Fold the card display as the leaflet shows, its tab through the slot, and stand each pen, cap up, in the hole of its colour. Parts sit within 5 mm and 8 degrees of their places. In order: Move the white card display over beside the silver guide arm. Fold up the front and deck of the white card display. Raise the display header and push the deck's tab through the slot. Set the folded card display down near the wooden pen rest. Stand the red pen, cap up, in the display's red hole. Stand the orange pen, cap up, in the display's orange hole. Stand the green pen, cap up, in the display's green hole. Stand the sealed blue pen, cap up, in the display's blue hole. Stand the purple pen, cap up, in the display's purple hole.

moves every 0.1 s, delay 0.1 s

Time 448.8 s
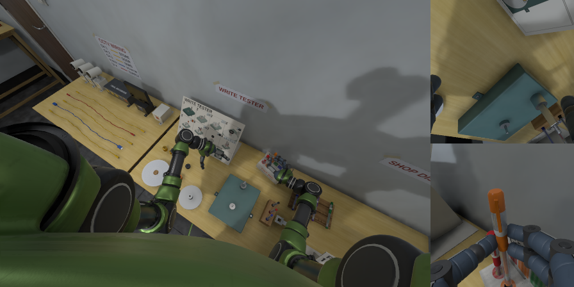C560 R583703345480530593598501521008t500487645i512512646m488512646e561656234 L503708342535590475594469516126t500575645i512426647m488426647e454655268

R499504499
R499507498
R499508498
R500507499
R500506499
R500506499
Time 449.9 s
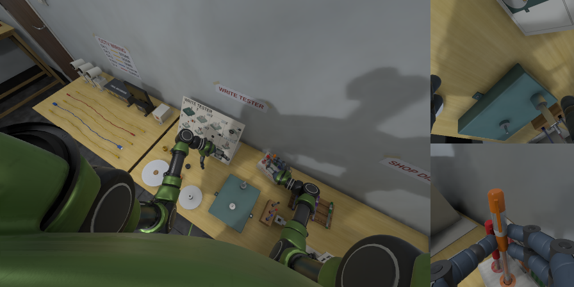C560 R583708345480530593598501521008t500487645i512512646m488512646e561656235 L502708342535590475594469516126t500575645i512426647m488426647e454655268

R500520499501500501500
R500527499
R499528499
R499522499
R499516499
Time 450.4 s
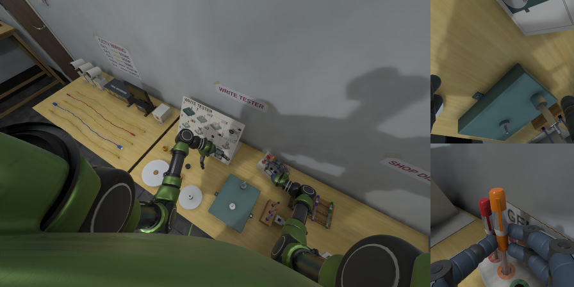C560 R582717345479529593598502521008t500487645i512512647m488512647e565655240 L502708342535590475594469516126t500575645i512426647m488426647e454655268

R500510499i500495498m500494498
R500506499t500504498i500497498m500496498
Rt500501500i500499500m500499500
Rt500499500i500501500m500501500
Rt500498500i500503500m500502500
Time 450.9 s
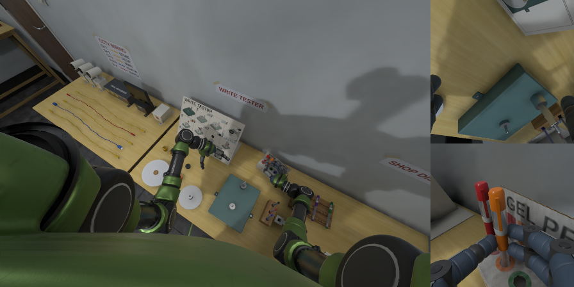C560 R583720345479529593598502521009t500487645i512513647m488512647e567655242 L503708342535590475594469516126t500575645i512426647m488426647e454655268

Rt500497500i500504500m500504500
Rt500496500i500505500m500505500
Rt500495500i500505500m500506500
Rt500496500m500504500
hold
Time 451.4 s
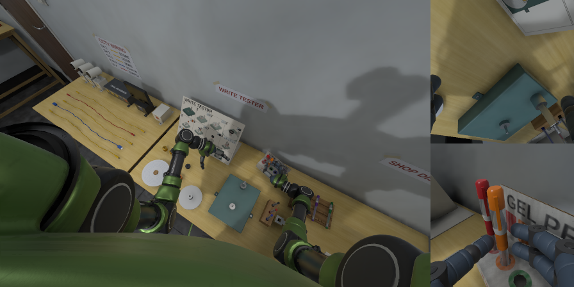C560 R583720345479529593598502521020t500482645i512518647m488518647e566655241 L502708342535590475594469516126t500575645i512426647m488426647e454655268

hold
Rt500499500
hold
hold
hold
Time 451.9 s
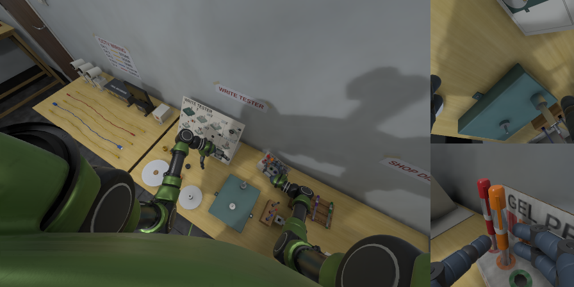C560 R583720345480529593598502521023t500479645i512519647m488519647e566655241 L502708342535590475594469516126t500575645i512426647m488426647e454655268

hold
R502497489499501500500
R505494479497502500500
R509492468491504500500
R513492463485507501500i500499500m500499500
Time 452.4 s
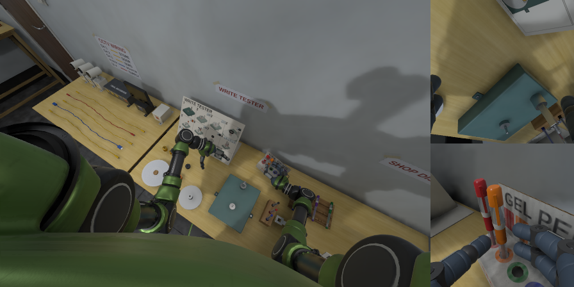C560 R584719340481533593598503519023t500479645i512520647m488519647e563656237 L502708342535590475594469516126t500575645i512426647m488426647e454655268

R518495461481509501500t500501500
R522498461480510502500
R526500464479510502500
R530502468479510501500
R534503472479510501500
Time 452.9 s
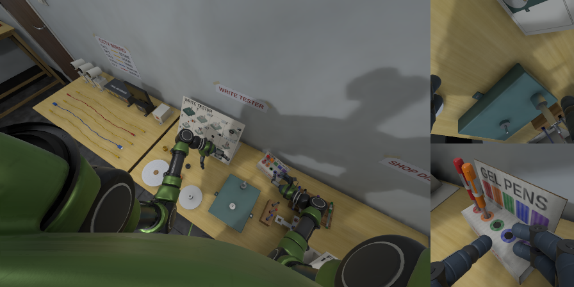C560 R594719324492558581600508504021t500480645i512519647m488519647e554655229 L503708343535590475594469516126t500575645i512426647m488426647e454655268

R537504475479510501500
R540504478479511501500
R542504480478511501500i500499500
R543505481478510501500
R544505482478510501500
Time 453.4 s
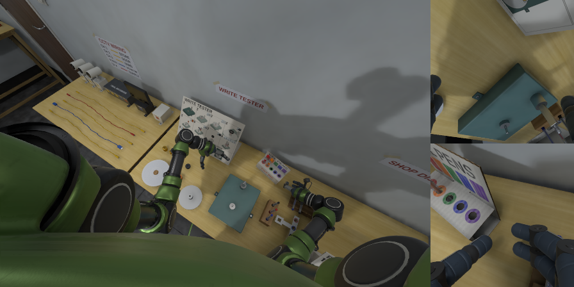C560 R611722314502580559599508486021t500480645i512518647m488519647e558656233 L503708342535590475594469516126t500575645i512426647m488426647e454655268

R544505482479510501500
R545505482479510501500i500499500
R545505482479510501500t500501500m500499500
R545504482479510501500
R545504480479511501500
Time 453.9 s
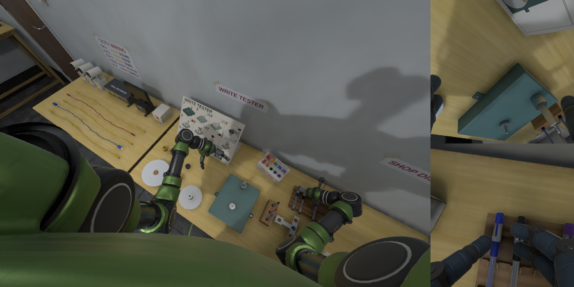C560 R630725306506595532595503470020t500481645i512517647m488518647e571655240 L502708342535590475594469516126t500575645i512426647m488426647e454655268

R546504479478511501500
R546505477478511502500
R545504475479510502500
R543503474479510503500
R539502473479509504500i500499500
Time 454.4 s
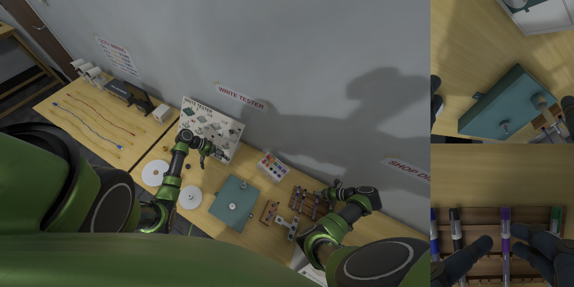C560 R650727296506600500590495456019t500481645i512517647m488518647e588650249 L502708342535590475594469516126t500575645i512426647m488426647e454655268

R534499474479508505500t500503499i500496499m500497499
R527498475480507505500t500499500i500499500m500499500
R518502481484506505500t500503499i500498499m500497499
R509507488489504503500t500500501i500502500m500500501
R502507494494502502500
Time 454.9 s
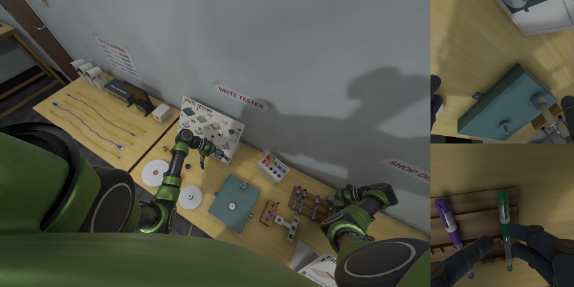C560 R661728287497596474586489450015t500483645i512515646m488516646e605641256 L502708342535591475594469516126t500575645i512426647m488426647e454655268

hold
hold
hold
hold
R499507498
R499514496500499500500
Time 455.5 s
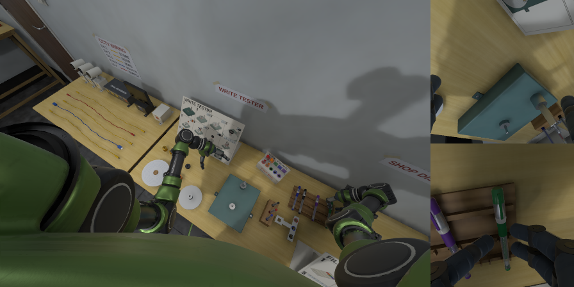C560 R661730286497596472585488449017t500482646i512517646m488516647e607640257 L502708342535591475594469516126t500575645i512426647m488426647e454655268

R498520494
R498521493501498499500
R498515494
hold
hold
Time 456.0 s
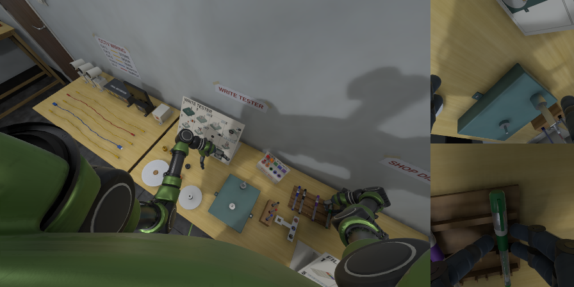C560 R660737284498596472586488451017t500482646i512517646m488516647e610637258 L502708342535591475594469516126t500575645i512426647m488426647e454655268

Rt500505499i500496500m500495499
Rt500506499m500494499
Rt500505500i500495500m500494500
Rt500502500i500495500m500498500
Rt500501500i500499500
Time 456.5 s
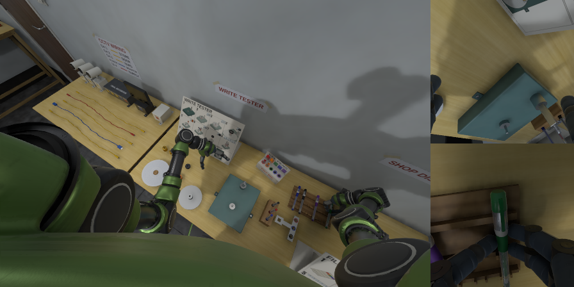C560 R661737284498596472586488451009t500486646i512513647m488513647e610637258 L502708342535591475594469516126t500575645i512426647m488426647e454655268

Rt500504498i500498499m500496498
Rt500507497i500496498m500494497
hold
R499498500i500495498m500494498
R499491500
R499483500
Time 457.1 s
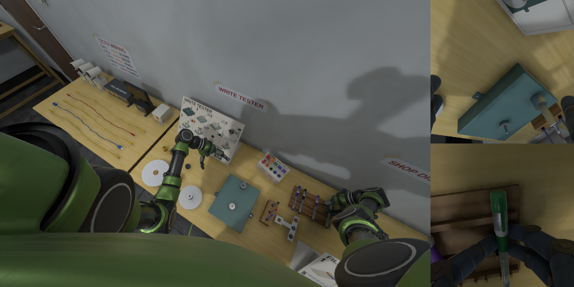C560 R660737284498596472586488451008t500487645i512513646m488512647e609638258 L502708342535591475594469516126t500575645i512426647m488426647e454655268

R498478499
R499477499
R498483499
R499490499
hold
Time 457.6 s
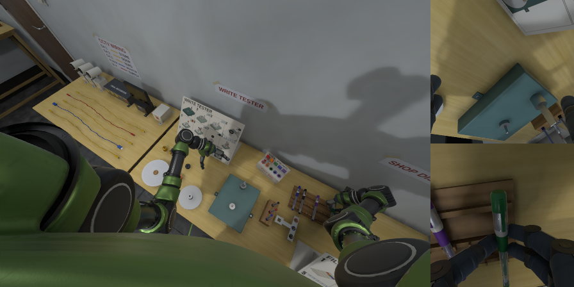C560 R660730284498596472586488451008t500487645i512513646m488512647e605641255 L502708342535591475594469516126t500575645i512426647m488426647e454655268

hold
hold
R494494512504499498500
R488490525509498496500
R479486537515497495500
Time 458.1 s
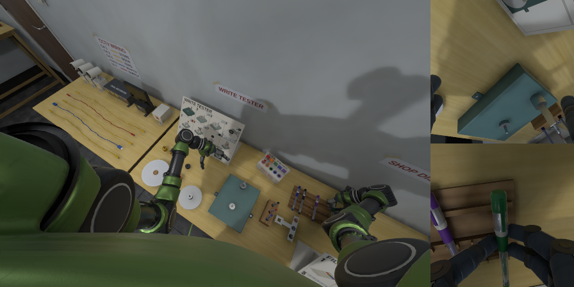C560 R659728287500597476586488451008t500487645i512513646m488512647e601643255 L502708342535591475594469516126t500575645i512426647m488426647e454655268

R472484541519495494500
R467482539521493495500
R464482535522492495500
R462482529522491497500
R461483526522491497500
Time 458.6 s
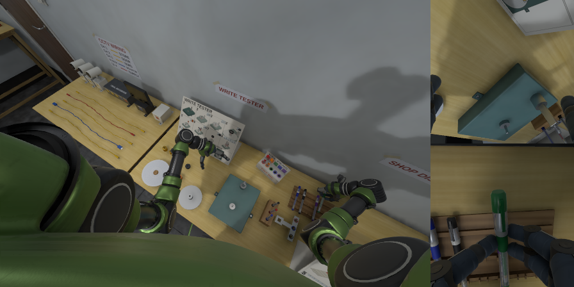C560 R646721304508600505590495457008t500487645i512513646m488512647e585651249 L502708342535591475594469516126t500575645i512426647m488426647e454655268

R461482523521490498500
R460482521521490498500
R460482519521489498500
R460482518521489498500
R460482518521489499500
